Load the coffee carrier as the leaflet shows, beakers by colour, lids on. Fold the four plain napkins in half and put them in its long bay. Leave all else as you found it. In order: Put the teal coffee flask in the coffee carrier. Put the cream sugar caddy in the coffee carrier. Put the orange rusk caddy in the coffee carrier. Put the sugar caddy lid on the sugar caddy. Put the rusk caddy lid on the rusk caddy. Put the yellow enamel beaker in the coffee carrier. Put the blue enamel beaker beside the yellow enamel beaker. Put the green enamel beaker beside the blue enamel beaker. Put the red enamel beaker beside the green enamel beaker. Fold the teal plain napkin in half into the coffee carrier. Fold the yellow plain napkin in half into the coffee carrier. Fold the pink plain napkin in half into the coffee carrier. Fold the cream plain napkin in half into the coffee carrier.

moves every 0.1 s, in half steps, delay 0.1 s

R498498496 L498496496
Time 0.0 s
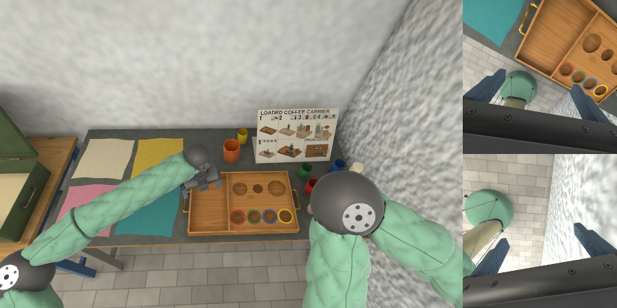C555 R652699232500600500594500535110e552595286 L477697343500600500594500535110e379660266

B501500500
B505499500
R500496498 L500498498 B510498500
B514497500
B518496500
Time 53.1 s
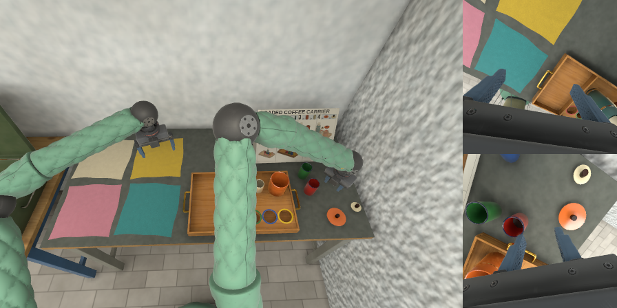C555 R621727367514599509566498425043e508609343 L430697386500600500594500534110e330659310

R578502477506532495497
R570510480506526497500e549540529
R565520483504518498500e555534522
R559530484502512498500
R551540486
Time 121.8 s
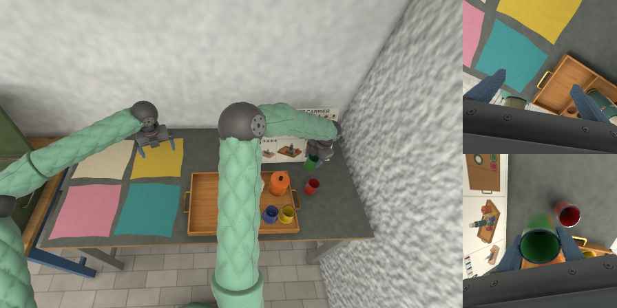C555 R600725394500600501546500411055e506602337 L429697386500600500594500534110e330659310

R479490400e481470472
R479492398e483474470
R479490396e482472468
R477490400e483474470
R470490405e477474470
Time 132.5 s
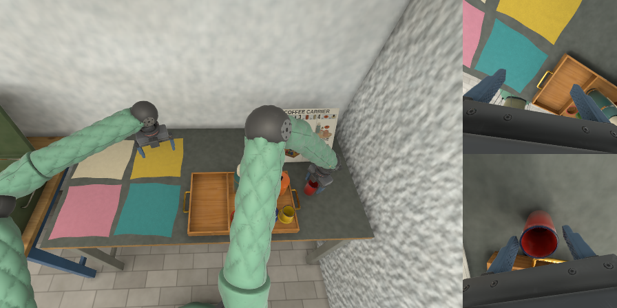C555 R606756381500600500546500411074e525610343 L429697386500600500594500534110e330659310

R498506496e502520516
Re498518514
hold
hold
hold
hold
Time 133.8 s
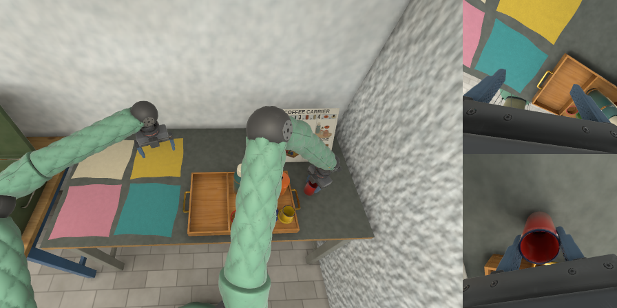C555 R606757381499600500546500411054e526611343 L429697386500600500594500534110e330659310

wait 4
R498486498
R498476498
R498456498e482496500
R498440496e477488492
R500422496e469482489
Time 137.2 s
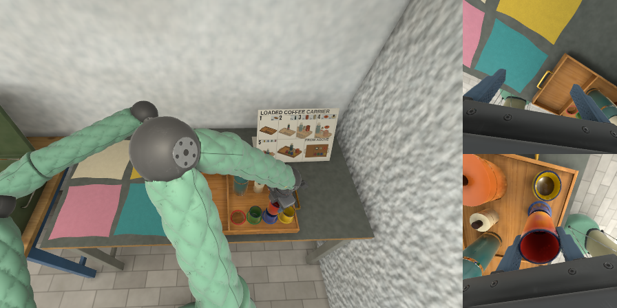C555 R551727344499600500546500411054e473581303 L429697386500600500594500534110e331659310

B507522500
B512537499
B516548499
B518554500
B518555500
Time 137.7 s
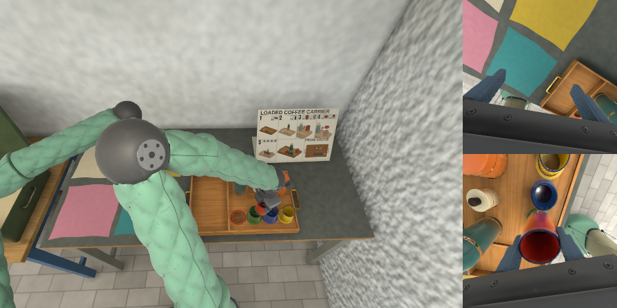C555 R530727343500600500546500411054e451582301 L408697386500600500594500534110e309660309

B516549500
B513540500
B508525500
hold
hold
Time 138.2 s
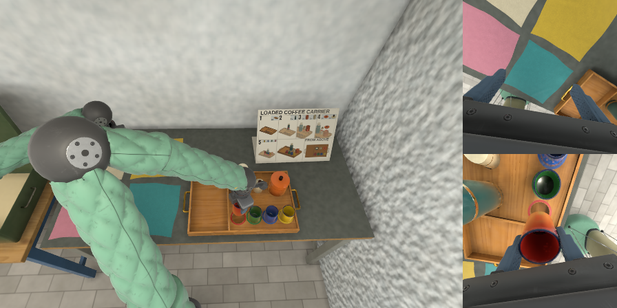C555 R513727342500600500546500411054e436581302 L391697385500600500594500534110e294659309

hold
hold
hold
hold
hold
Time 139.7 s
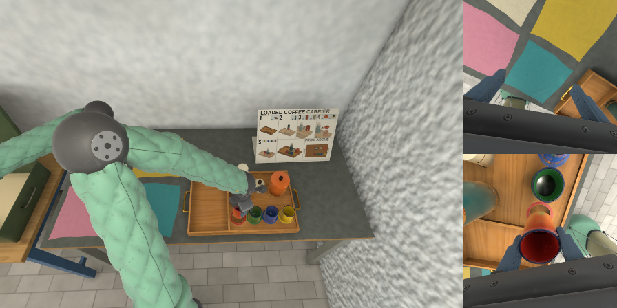C555 R514737342500600500546500411054e442583308 L392697385500600500594500534110e293659309

R500544496e529522543
R498536498e526520539
R498530498
R498522498
R500514496
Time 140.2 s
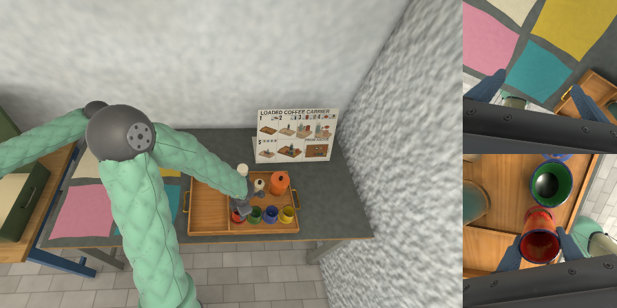C555 R514747342500600500546500411054e451585314 L392697385500600500594500534110e293659309

hold
hold
hold
hold
hold
R500500498
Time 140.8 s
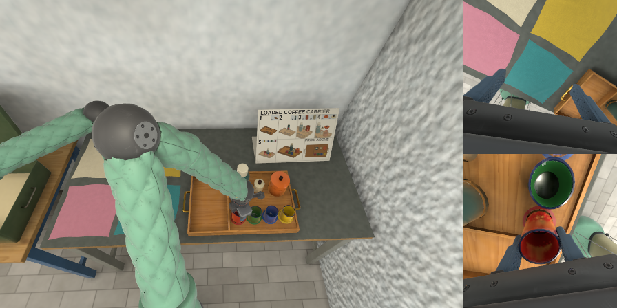C555 R514748342500600500546500411054e452586315 L392697385500600500594500534110e293659309

R500502498
R500504498
R500504498
R500506498
R498506498
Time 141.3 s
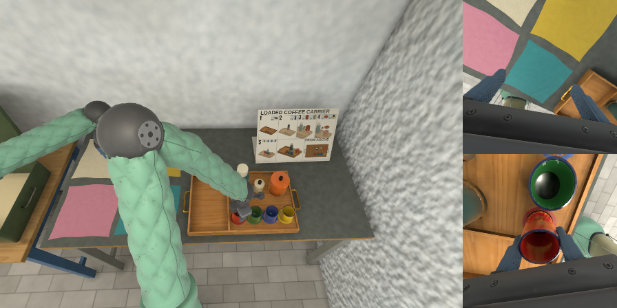C555 R514750342499600500546500411054e454586316 L392697385500600500594500534110e293659309

R498508496
R500508496
R500506498
R500506498
R500506498
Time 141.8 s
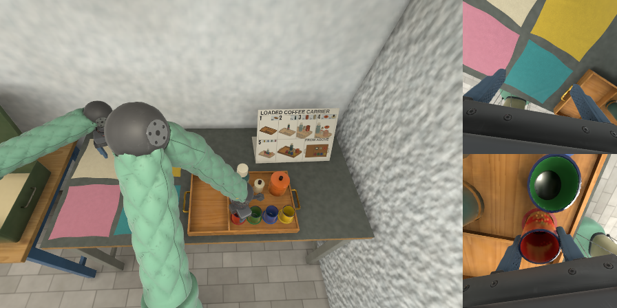C555 R514752342500600500546500411054e456587318 L392697385500600500594500534110e293659309

R500508496
R500506498e504514518
R500506496
R500496496
R498496498
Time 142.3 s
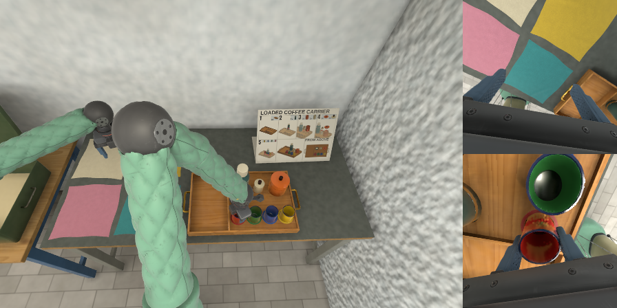C555 R514754342500600500546500411054e459588319 L392697385500600500594500534110e293659309

hold
hold
hold
R500496496
R500496496500500500520
hold
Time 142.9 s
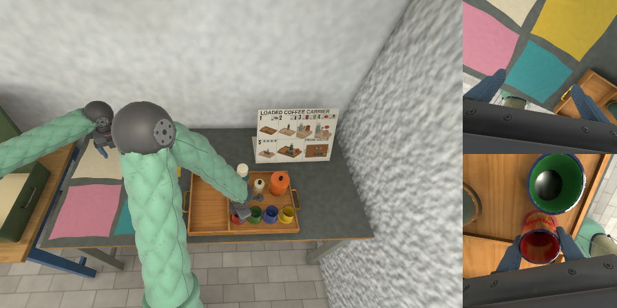C555 R514754342500600500546500411054e458588319 L392697385500600500594500534110e293659309

hold
hold
hold
hold
R500492498
R500484498
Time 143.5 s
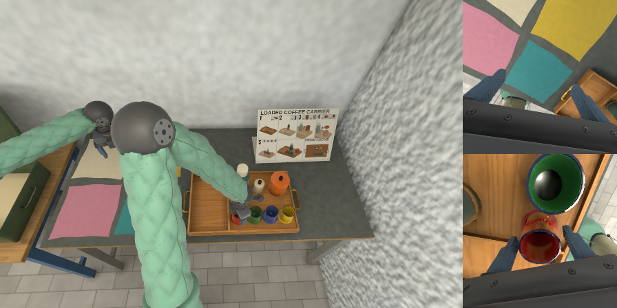C555 R514754342500600500546500411074e458588319 L392697385500600500594500534110e293659309

R498470498
R498456496
R500446496
R500440498
R500444498e447498480
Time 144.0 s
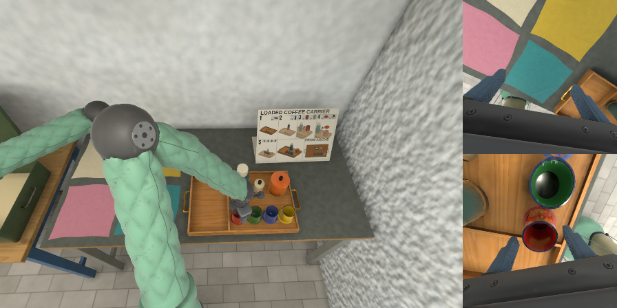C555 R514745342500600500546500411074e447585313 L392697385500600500594500534110e293659309

R500450498
R502464498
R500476498
hold
hold
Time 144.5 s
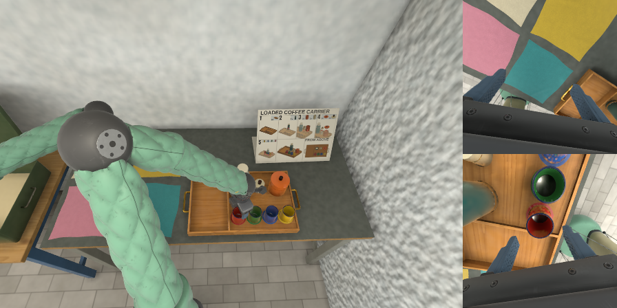C555 R514736342500600500546500411074e440584308 L392697385500600500594500534110e293659309

hold
R500494498 L498494496
R500488498e495502511 L498490496e505502506
R498480496e495492513 L500480496e505492506
R500472496e496482515 L500472496e505482506
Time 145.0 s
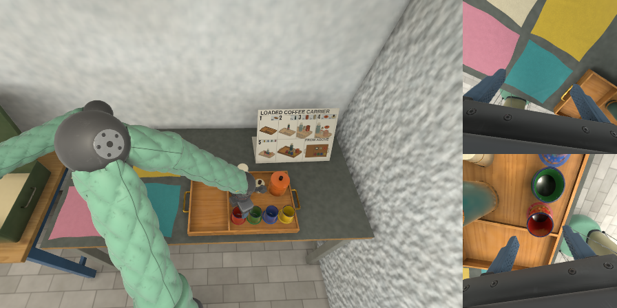C555 R514734342500600500546500411074e441582307 L392695385500600500594500534110e293658309

R500466496e494478517 L500464496e505476506
R500456498e491472513 L498458496e505470506
R498448498e487468509 L498448498e507464505
R500442498e481468506 L498442496e507460505
R500446498e485468510 L500444496e507462505
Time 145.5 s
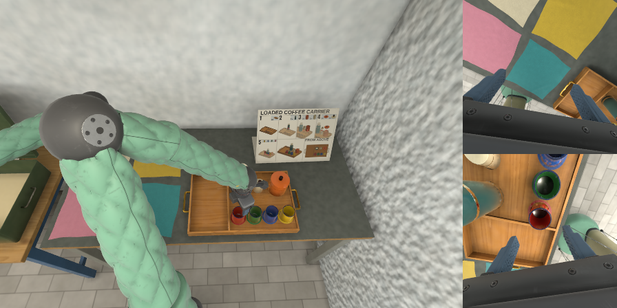C555 R514722342500600500546500411074e439572306 L392684385500600500594500534110e293647309

R500454496e492470515 L500454496e507468505
R498458496e494470517 L500458498e505468508
R500456498e494468515 L500456498e505464506
R500454498e491468513 L500454496e505464506
R500454496e491470513 L498454496e505468506
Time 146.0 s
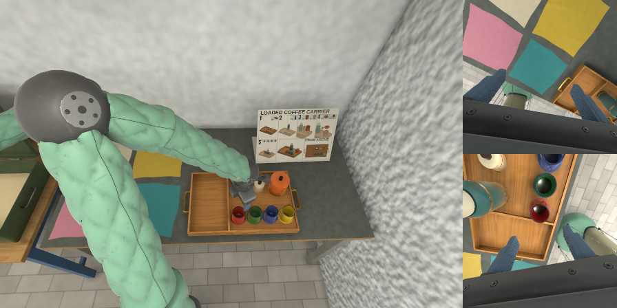C555 R514711342500600500546500411074e439561306 L392673385500600500594500534110e294636309

R498456496e492470515 L498456496e505470506
R498452496e491468513 L498454496e505466506
R500454496e492468515 L500454496e507466505
R500456496e494470515 L500456496e507466505
R500458498e494470517 L500456498e505468506
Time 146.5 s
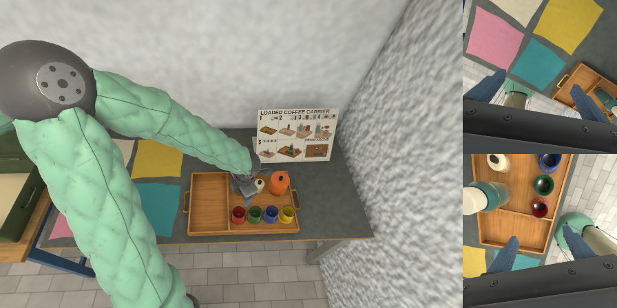C555 R514700342500600500546500411074e439550306 L392662385500600500594500534110e294625309

R500458498e494470517 L498458496e505468506
R500452498e489468513 L498452496e505466506
R498452496e489468513 L498454496e505466506
R498450496e489468513 L500452496e507464507
R500456496e494468517 L500454496e507466507
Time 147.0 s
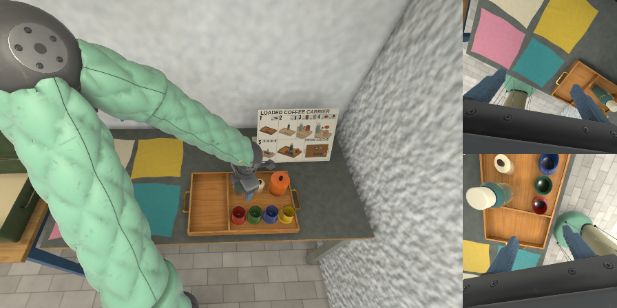C555 R514689342500600500546500411074e439539306 L392651385500600500594500534110e293614309

R500454498e494468515 L500452496e507464507
R500454498e491468513 L500454496e507466505
R500456496e489470513 L498456496e505468506
R500456496e490470515 L498456496e505468506
R498456496e492470517 L498456496e505468508
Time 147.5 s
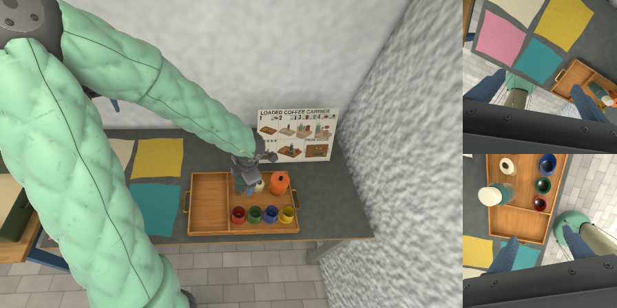C555 R514679342500600500546500411074e440528306 L392640385500600500594500534110e293603308

R498454498e492468515 L500454496e507466507
R500454496e492470515 L500454496e507466507
R500452496e490470515 L500454496e507466507
R500452496e490468515 L498454496e505466506
R500454496e492468517 L498454496e505466506
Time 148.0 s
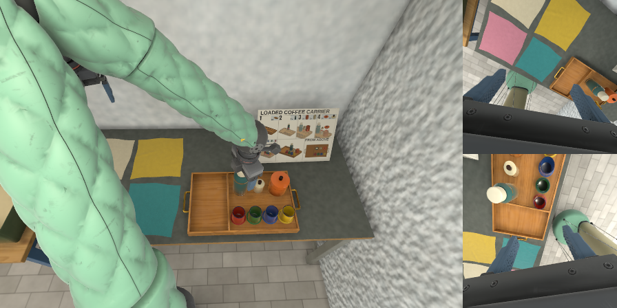C555 R514668342500600500546500411074e440517306 L392629385500600500594500534110e293592309

R500460496e496470519 L498458496e505468508
R498466496e500472522 L500466496e505470508
R498476498e498482520 L500476496e505482508
R500484498e492496517 L498484498e505494508
Re487508513 L498492498
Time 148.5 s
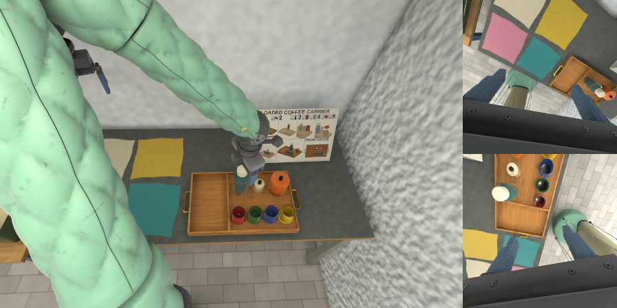C555 R514661342500600500546500411074e441508308 L392622385500600500594500534110e293584309

hold
hold
hold
E506504
E527518
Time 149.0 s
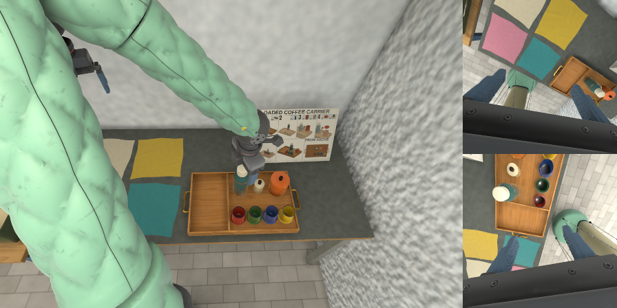C555 R514661342500600500546500411074e441508307 L392622385500600500594500534110e293584309

E559539
E590560
E606571
E601568
E576551
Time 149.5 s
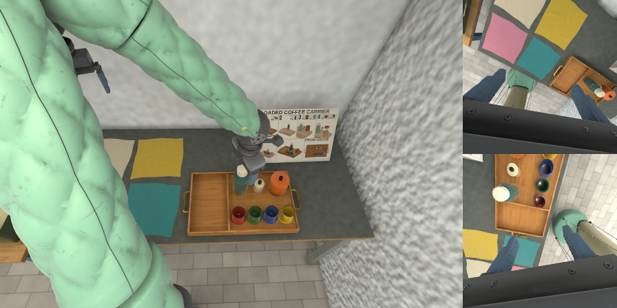C555 R514661342500600500546500411074e441508307 L392622385500600500594500534110e293584309

hold
hold
hold
hold
hold
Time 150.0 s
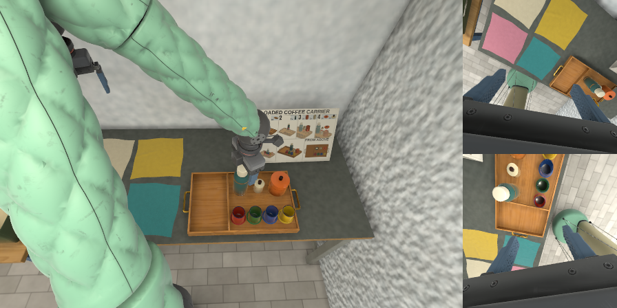C555 R514661342500600500546500411074e441508307 L392622385500600500594500534110e293584309

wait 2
L498496495 B501502496
B503508486
B507517471
B511525457
B515532445
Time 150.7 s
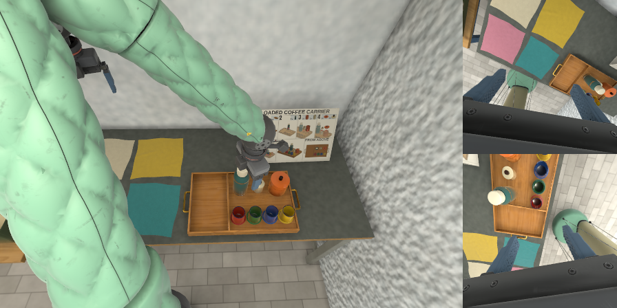C555 R518661335499600500539500408074e442508306 L400622387500600500596500527110e295584318

B518538435
B520542428
B522545422
B522545420
B521543424
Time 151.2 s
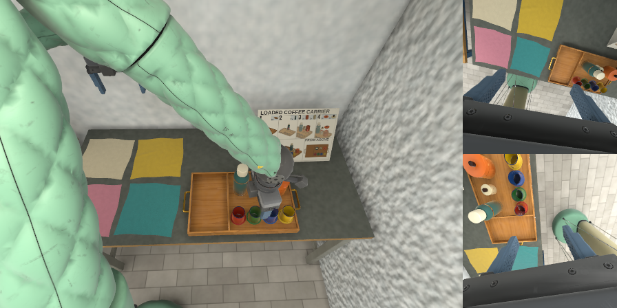C555 R525660310500600500515500401074e446508301 L424622391500600500600500502110e306584350

B520541429
B518537435
B514531446
B510524459
B507516472
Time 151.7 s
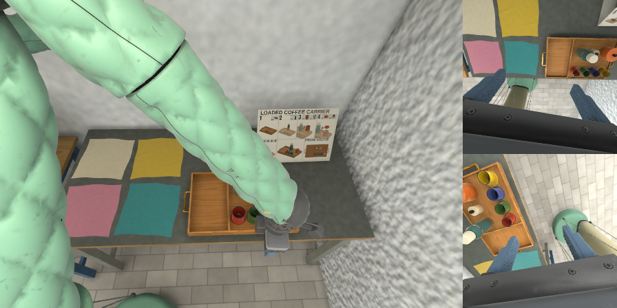C555 R527661289499600500493500400074e448508296 L446622388500600500598500481110e322584374

B504508486
hold
hold
hold
hold
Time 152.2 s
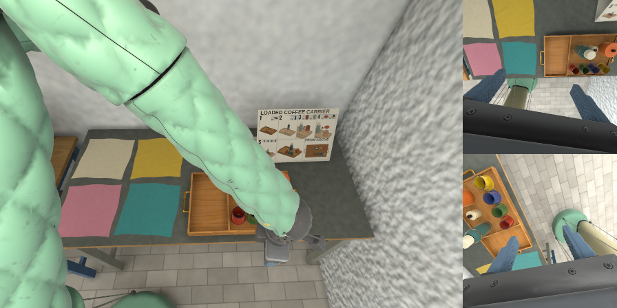C555 R528661286499600500491500400074e448508296 L449622387500600500598500478110e324584376

hold
hold
hold
hold
hold
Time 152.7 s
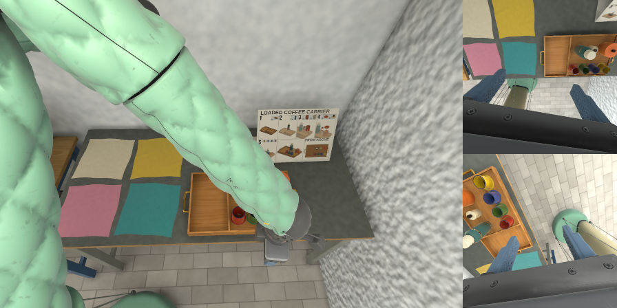C555 R527661286499600500491500400074e448508296 L448622388500600500598500478110e323584376

R504500502500498498500 L494508497
R511504509502496496497 L489522495500500500495
R524508519501492494500 L481544496500498500500
R537512526501488492500 L475562497500496500490
R548516535503484490500e546520519 L469578496e475548511
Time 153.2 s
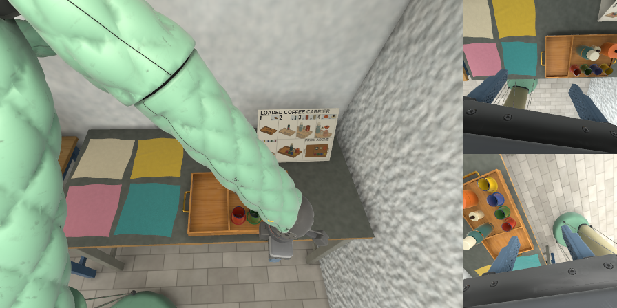C555 R533663290503600500496501400071e451510297 L445630387500600500598500480100e320589378

R557518540503482488497e554520514 L467592492500496500495e473552511
R561520539503482488500e558522515 L467596492e471556509
R561520539505482487500e554526518 L467596490500496500495e473560509
R559520539505482487500e554526516 L465594492500496500500e473558507
R559520541504480485496e556528514 L465596492500496500495e475560507
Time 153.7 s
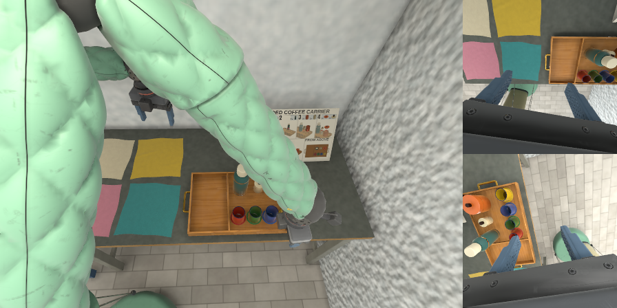C555 R549669301513599504513503401068e466512296 L438656386500600500599500483090e311601380

R557518542502480486500e556528514 L465596494500496500500e476560505
R559518541503482488500 L465596494500496498495e474558503
R559518541503482488500 L465596492500496498500
R559520541504482485495e565530508 L465596494500496500495
R559518541504482485500e569528504 L467594492500496500500
